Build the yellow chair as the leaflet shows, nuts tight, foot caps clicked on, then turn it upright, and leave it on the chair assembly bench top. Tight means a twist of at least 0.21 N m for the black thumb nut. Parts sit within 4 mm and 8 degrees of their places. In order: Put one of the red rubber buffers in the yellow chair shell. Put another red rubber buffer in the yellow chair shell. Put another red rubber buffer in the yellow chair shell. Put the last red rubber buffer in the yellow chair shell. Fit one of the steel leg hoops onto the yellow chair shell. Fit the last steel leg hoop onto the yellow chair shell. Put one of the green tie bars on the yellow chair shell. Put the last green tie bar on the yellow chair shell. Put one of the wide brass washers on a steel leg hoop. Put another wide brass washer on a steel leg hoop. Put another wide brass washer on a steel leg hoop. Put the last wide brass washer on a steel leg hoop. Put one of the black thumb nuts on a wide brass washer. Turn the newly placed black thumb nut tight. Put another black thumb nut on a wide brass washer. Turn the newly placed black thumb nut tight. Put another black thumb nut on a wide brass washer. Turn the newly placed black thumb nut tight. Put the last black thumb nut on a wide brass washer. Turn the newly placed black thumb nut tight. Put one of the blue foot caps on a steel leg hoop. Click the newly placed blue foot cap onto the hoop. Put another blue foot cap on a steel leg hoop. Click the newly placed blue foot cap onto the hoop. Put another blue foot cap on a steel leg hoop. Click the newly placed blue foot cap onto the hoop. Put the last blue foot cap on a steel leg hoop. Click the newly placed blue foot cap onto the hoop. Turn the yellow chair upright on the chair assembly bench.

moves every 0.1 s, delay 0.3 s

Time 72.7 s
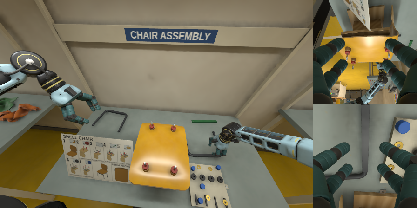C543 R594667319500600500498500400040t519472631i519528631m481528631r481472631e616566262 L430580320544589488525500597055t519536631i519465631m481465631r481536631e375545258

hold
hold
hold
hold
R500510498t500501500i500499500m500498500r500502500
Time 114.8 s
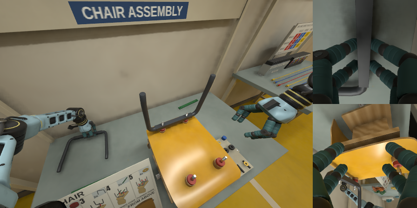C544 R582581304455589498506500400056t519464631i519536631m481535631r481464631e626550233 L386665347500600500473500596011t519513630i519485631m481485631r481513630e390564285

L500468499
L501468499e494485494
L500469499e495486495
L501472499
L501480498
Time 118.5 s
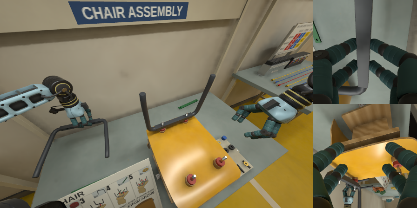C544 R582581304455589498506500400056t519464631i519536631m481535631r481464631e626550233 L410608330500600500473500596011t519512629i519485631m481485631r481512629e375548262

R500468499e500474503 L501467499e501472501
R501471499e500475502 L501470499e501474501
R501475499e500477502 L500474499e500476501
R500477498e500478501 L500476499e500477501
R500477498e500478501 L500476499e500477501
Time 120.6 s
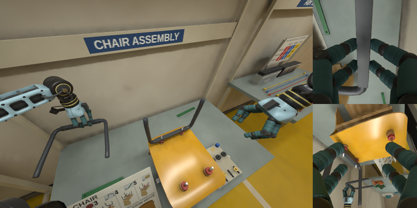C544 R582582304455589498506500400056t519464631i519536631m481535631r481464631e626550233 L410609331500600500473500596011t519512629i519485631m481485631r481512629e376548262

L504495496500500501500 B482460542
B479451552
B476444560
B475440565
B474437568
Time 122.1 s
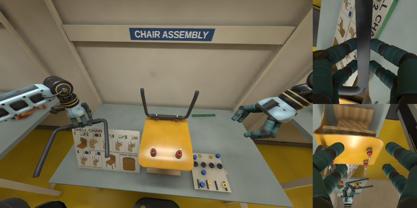C543 R582582304454589498506501400056t519464631i519536631m481535631r481464631e625550234 L409608331500600500473500596011t519512629i519485631m481485631r481512629e374548263

hold
hold
hold
hold
hold
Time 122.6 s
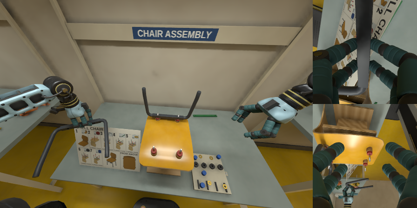C544 R582581304455589498506500400056t519464631i519536631m481535631r481464631e627550232 L410609330500600500473500596011t519512629i519485631m481485631r481512629e376548262

hold
R495499496503493498500t500502500i500497500m500498500r500502500 L505494506499498495500
R490498492506484497500t500504500i500494500m500494500r500506500 L513489512500495489500
R482497487510471494500t500514498i500479497m500479496r500521496 L526482518499492481500
R475496484513461492500t500505500i500495500m500495500r500505500 L536479520498490474500
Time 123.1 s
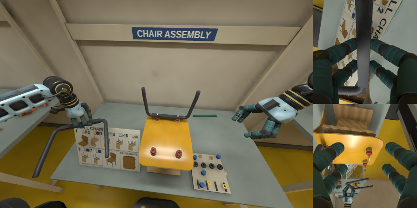C544 R582581304455589498506500400056t519464631i519536631m481535631r481464631e626550233 L410609331500600500473500596011t519512629i519485631m481485631r481512629e376548262

R470496481515454489500t500504500i500497500m500498500r500503500 L545479517496489469500t500479491r500466479
R468495480516450488500t500504500i500496500m500496500r500505500 L550481510493489466500
R467495478515449487500t500500501i500501501m500501501r500499501 L554485500490490465500
R467494478514449486500t500500501 L557489490488491465500
R467495478512450484500 L560491483487492465500
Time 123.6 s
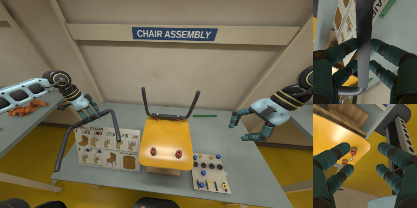C544 R574580299466594494548512413036t519473631i519525630m481525630r481475631e626549235 L422602337529596499464512593011t518513630i519486631m481485631r481512630e377546266

R469495479511453484500e490489533 L562493479485492465500
R473497482509459485500 L563494477482492466500t500477489r500465478e502508504
R479497485506468488500 L564494476480492467500e503509508
R487498490504480493500 L566494476476492468500e506509512
L568495475473491469500i500539469m500539470r500465477e508511516
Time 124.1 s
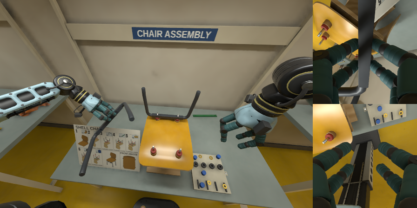C544 R561579291491600497594508466036t519474632i519526631m481526631r481474631e624547246 L446598333569572491467543584011t518514631i519487630m481486630r481513630e378548268

L569495475470491471500
R501500498500499500500 L570495474468491474500
L570495473465492476500
L569495473463493479500
L568496473462494481500t500475487i500537471m500538472r500464476
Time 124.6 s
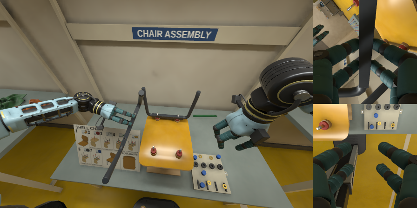C544 R557578289500600500599500489036t519474632i519526631m481526631r481474631e621544252 L473596324593533482484578560011t518515631i519487630m481486630r481513630e380552273

R498499499 L565495475464494483500
R491500499 L555496478469495487500i500536472m500537473r500462475e522526520
R481500500 L543497482475497490500e519521516
R466501502 L526498488484498494500
R452501504
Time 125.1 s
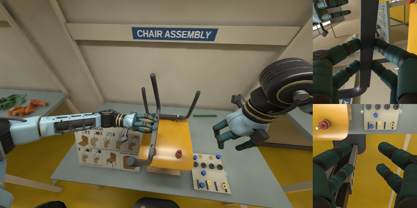C544 R557578288500600500599500489036t519474632i519526631m481526631r481474631e621544252 L500594314599498484504599516011t518516631i519489629m481487629r481514631e388561282

R441501505
R434502505
R432502505 L499498498499500500500i500535474m500536475r500461474
R431502504
R434502504
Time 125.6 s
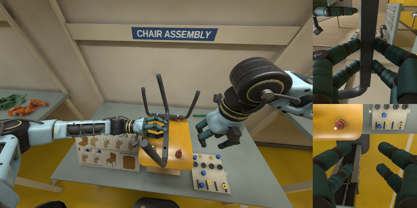C544 R542579290501600500599499489036t519474632i519526631m481526631r481474631e614542265 L509593311599489487511599498011t518516631i519489629m481488629r481515631e392567286

R438502503 L500499498
R448502503
R459501502
R475500501
Lt501473486i500535475r500461473
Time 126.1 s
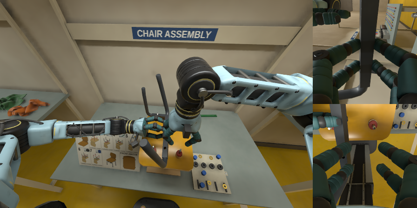C544 R518580293501600499599499489036t519474632i519526631m481526631r481474631e592538285 L509593310599489487511599498011t518516631i519489629m481488629r481515631e392567286

hold
hold
hold
hold
hold
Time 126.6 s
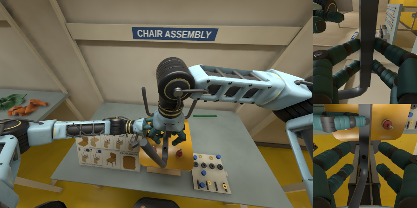C544 R508580294500600500599500489036t519474632i519526631m481526631r481474631e583537289 L509593310599489487511599498011t519516631i519489629m481488629r481515631e392567286

hold
R502500499e501498499 Lm500535476r500461472
Re501498499
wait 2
Li500534476r500460471
hold
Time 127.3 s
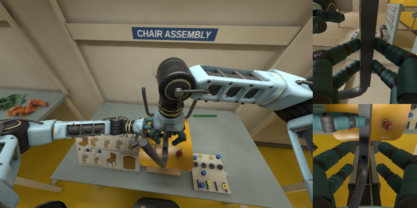C544 R508580294500600500599500489036t519474632i519526631m481526631r481474631e583537289 L509593310599489487511599498011t519516631i519489629m481488629r481515631e392567286

hold
L501498499500499505500
L501498499501499509500
L501497499501499513500
L500497498500499515500t500473485i500534477m500535477
R501499498 L500497498500498516500
L500497499500498515500
L500498499500499511500
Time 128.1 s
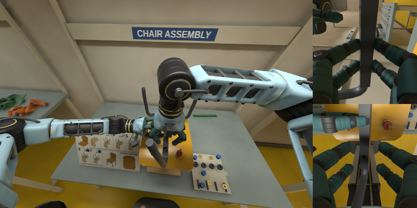C544 R508580294500600500599500489036t519474632i519526631m481526631r481474631e583537289 L509593310599496488504600498011t519516631i519489629m481488629r481515631e392564285

hold
hold
hold
hold
R501507499
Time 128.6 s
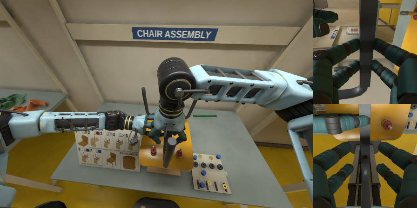C544 R508580294500600500599500489036t519474632i519526631m481526631r481474631e583537289 L508593311599513490487599499011t519515631i519488629m481487629r481515631e390556286

R501514499 Li500534477r500460469
R501521500
R501523500
R501524500
R501523499
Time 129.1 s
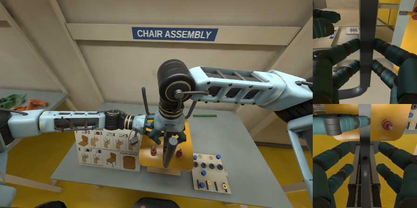C544 R508582294500600500599500489036t519474632i519526631m481526631r481474631e584537289 L508593311598514490486599499011t519515631i519488629m481487629r481514631e390555286

R501516499
Lt500473485m500535478r500460470
hold
Rt500506500i500495500m500495500r500506500
hold
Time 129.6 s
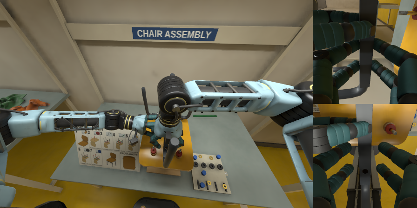C544 R508591294500600500599500489036t519474632i519526631m481526631r481474631e584542290 L508593311598514490486599499011t519515631i519488629m481487629r481514631e390555286

Rt500507500i500495500m500495500r500506500
Rt500507500i500495500m500495500r500506500
Rt500507500i500495500m500495500r500506500
Rt500507499i500495500m500495500r500506500
Rt500502499i500495500m500495500r500506500
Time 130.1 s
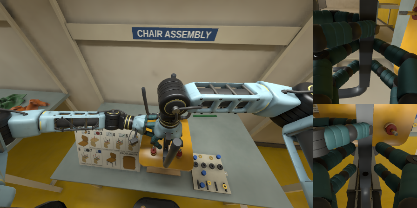C544 R508591294500600500599500489025t519480632i519522631m481521631r481479631e584542290 L508593311598514490486599499011t518515631i519488629m481487630r481514631e390555286

Ri500495500m500499500r500506500
Rt500507497i500492497m500491497r500509497
Rt500519492i500476488m500475488r500524487
Rt500527485i500463476m500462476r500537474
Rt500529483i500461473m500460472r500539471
Rr500538472
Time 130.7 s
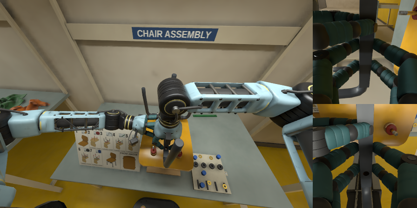C544 R508591294500600500599500489015t519485631i519516632m481517632r481486632e584542290 L508593311598514490486599499011t518515631i519488629m481487630r481514631e390555286

Rt500527484
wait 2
Lt500485494i500519491m500520491r500477488
Lt500499500i500500499m500501500r500501500
Lt500502500i500498500m500498500r500502500
Lt500504500i500496500m500496500r500504500
Lt500510500i500490501m500489500r500510500
Lt500511500i500489501m500489501r500512500
L501500498t500507500r500508500
Lt500502500r500503500
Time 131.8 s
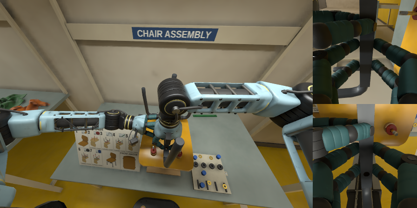C544 R508592294500600500599500489011t519488630i519515631m481515631r481488631e584542290 L508593311599514490486599499017t518518631i519485630m481484630r481518631e390555286

Ri500461472
Li500498500
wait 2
L492498499
L482497500
L467495502
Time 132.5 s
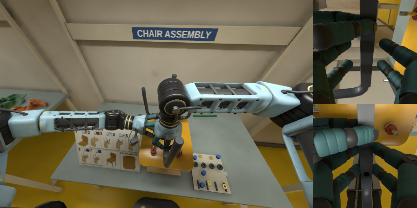C544 R508592294500600500599500489011t519488630i519515631m481515631r481488631e584542290 L508593310599514490486599499037t518527631i519474631m481473631r481527631e390555286

R500499498 L455493503
L447492503
L446491503
L453493502
L463494502
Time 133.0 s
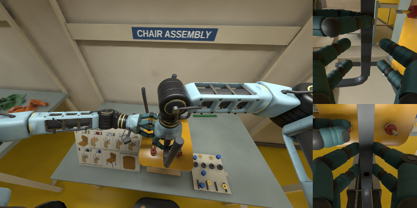C544 R508592294500600500599500489011t519488630i519515631m481515631r481488631e584542290 L500592311599514490486599499038t518527631i519473631m481473631r481527631e386553280

L477497501
hold
Rt500526485m500460472
hold
hold
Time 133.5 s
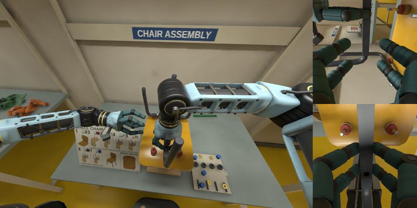C544 R508592294500600500599500489011t519488630i519515631m481515631r481488631e585542290 L483589313599514490486599499038t518527631i519473631m481473631r481527631e379552268

R500500500500508500500 L494498499508504501500t500502500i500498500m500497500r500502500
R499501503500518499500 L487496501516508502500t500506500i500494500m500494500r500506500
R497503506500532499500 L476495502528514503500t500506500i500494500m500493500r500506500
R495505509500543498500 L467494504537519504500t500505500i500495500r500505500
R494507510499552498500 L461493504543522506500t500504500i500495500m500495500r500505500
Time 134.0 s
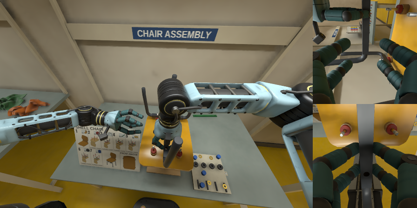C544 R508592295500600499599500486011t519488630i519515631m481515631r481488631e584542290 L481589313598515489486599502040t518528631i519472631m481472631r481528631e378552268

R494507511499558498500 L458492504546524508500e500490497
R494508511499560498500 L458491504546525510500r500502500
R494508512500561498500 L458491504545526512500
R494512513500559498500 L458491504543526514500
R493516513500557498500e490500503 L457491504541525516500
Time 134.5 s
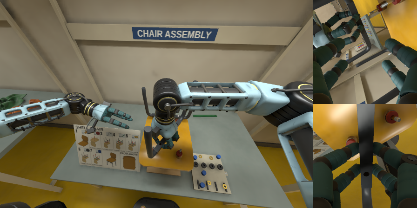C544 R506595299501600497572497430011t519488630i519515631m481515631r481488631e582542291 L467587315592530475487583554055t518536631i519465631m481465631r481535631e377551266

R494521512499548499500 L456491503538525518500
R495522511500537499500 L456491503536524519500
R497516507500523499500 L457491503534523521500
L458491503532522522500
L462492502528519522500
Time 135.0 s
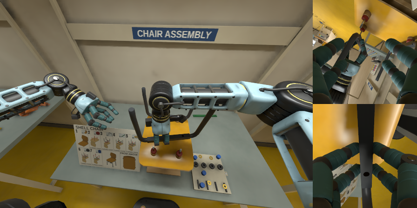C544 R503600304501600495509495401011t519488630i519515631m481515631r481488631e578542292 L451585317576558472500543590055t518536631i519464631m481464631r481536631e376548263

Rt500526486i500460471 L467493501522516519500
L479495500515511514500
R501499498500500500500 L489497500
R501499499
hold
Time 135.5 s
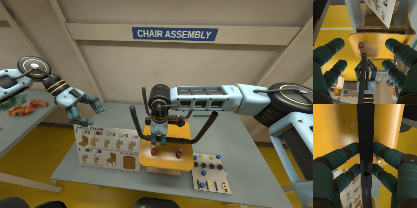C544 R502605306500600494488494401011t519488630i519515631m481515631r481488631e577544293 L433582319548586486522503598055t518536631i519464631m481464631r481536631e375547258

hold
L501499498
hold
R501498498
R502497498 L501499498
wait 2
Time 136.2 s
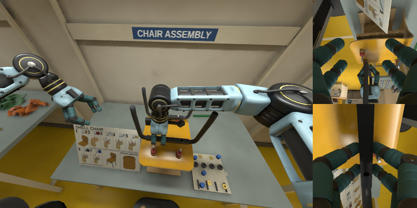C544 R502605306500600494488494401011t519488630i519515631m481515631r481488631e577544293 L431582319544589489525500597055t518536631i519464631m481464631r481536631e375547257

hold
L501499498
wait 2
R500499491
R500500483
R500501480500500499500
R500501481
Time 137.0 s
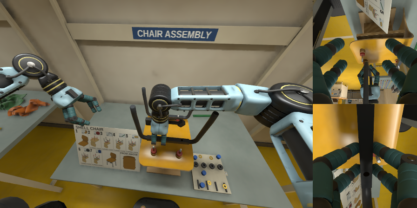C544 R503605306500600494488494401011t519488630i519515631m481515631r481488631e577544293 L431582319544589489525500597055t518536631i519464631m481464631r481536631e375547257

R500503487
R500504492
R501505496
R501504498
R502504498
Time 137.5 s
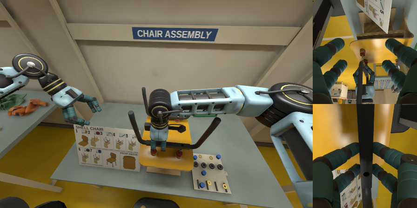C544 R502605300500600495488495401011t519488630i519515631m481515631r481488631e578544293 L431582319544589489525500597055t518536631i519464631m481464631r481536631e375547257

R501504498
R501505498
R501505499
hold
R501501499
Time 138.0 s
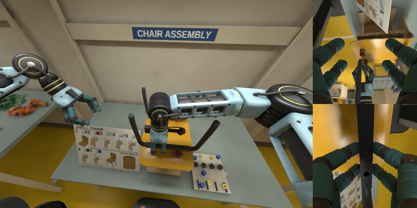C544 R502608299500600494488494401011t519488630i519515631m481515631r481488631e577545293 L431582319544589489525500597055t518536631i519464631m481464631r481536631e375547257

Rt500525487i500460470m500460471
hold
hold
R501505499
R501511499
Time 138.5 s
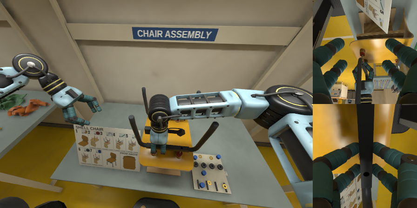C544 R502609299501600494488494401011t519488631i519515631m481515631r481488631e577546293 L431582319544589489525500597055t518536631i519464631m481464631r481536631e375547257

R501516499
R501518499
R501515498
R501512499
hold
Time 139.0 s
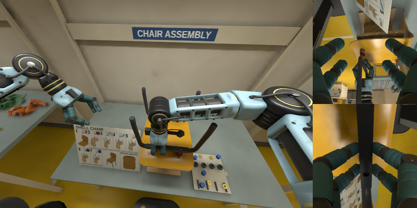C544 R502612299501600494488494401011t518487631i519515631m481515631r481488631e577547293 L431582319544589489525500597055t518536631i519464631m481464631r481536631e375547258

hold
R501500499
hold
hold
hold
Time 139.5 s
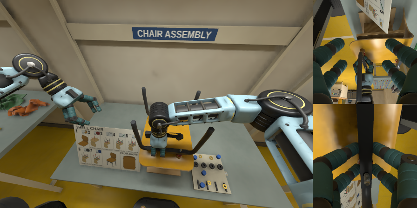C544 R502617299501600494488494401011t518487631i519515631m481515631r481488631e577549293 L431582319544589489525500597055t518536631i519464631m481464631r481536631e375547257

Rt500520491i500468480m500468481r500531481
Rt500507497i500488495m500488495r500512495
Rt500499500i500501500m500501500r500499500
Rt500497500i500503500m500503500r500497500
Rt500495500i500504500m500505500r500496500
Rt500490500i500509500m500509500r500490500
Rt500492500i500507500m500507500
Ri500504500m500503500r500494500
Rt500499500
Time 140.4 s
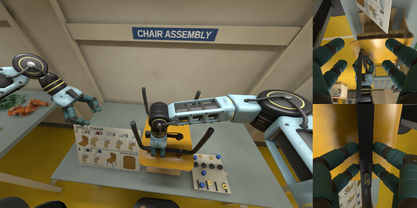C544 R502617299501600494488494401020t518482631i519519631m481520631r481483631e577549293 L431582319544589489525500597055t518536631i519464631m481464631r481536631e375547258

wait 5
R501500499
R501501499
hold
hold
hold
hold
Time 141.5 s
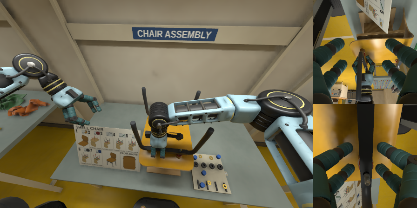C544 R502618299501600494488494401032t518476631i519524631m481524631r481476631e577549293 L431582319544589489525500597055t518536631i519464631m481464631r481536631e375547258

Lt500505501i500495501m500495501r500505501
Lt500514502i500486502m500486502r500515502
Lt500523501i500476501m500476501r500524501
Lt500523499i500475499m500475499r500525499
Lt500516498
Lr500509498
hold
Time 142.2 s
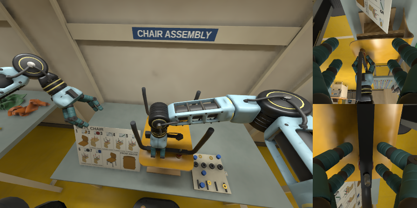C544 R502618299501600494488494401032t518476631i519524631m481524631r481476631e577549293 L431582319544589489525500597082t518550633i519452633m481452633r481549633e375547258

hold
R501489499
R502478500
R505465504501500500500
R511458510
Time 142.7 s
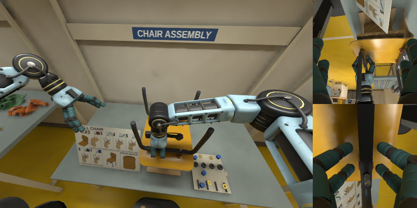C544 R502618299501600494488494401032t518476631i519524631m481524631r481476631e577549293 L431582319544589489525500597112t518566631i519435631m481435631r481566631e375547258

R522461524502500500500
R534470537503500500500
R547481542504500499500
R557488539504500499500 L502499499
R565493527
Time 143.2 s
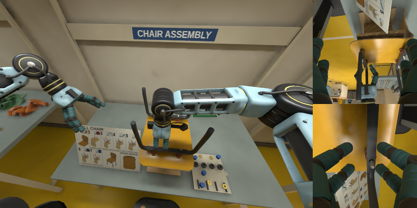C544 R506604304501600496488496401032t518476631i519524631m481524631r481476631e580544292 L431582319544589489525500597112t518566631i519434631m481435631r481566631e375547258

R570496514
R573498504e550500465
R575499498
R575500497
R575499495t500496500i500504500m500504500r500496500
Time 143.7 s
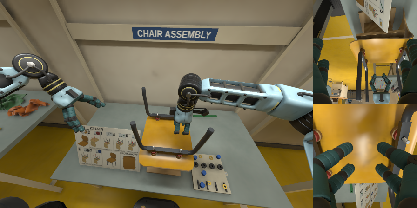C544 R529600316501600499488500401032t518476631i519524631m481524631r481476631e595543284 L431582319544589489525500597112t518566631i519434631m481435631r481566631e374547257

R572495489499500502500
R568488481497499506500t500495500i500505500m500505500r500495500
R558478468496498512500t500491500i500509500m500509500r500491500
R549469458495497517500t500495500i500505500m500505500r500495500
R540463450495496520500t500495500i500506500m500506500r500494500
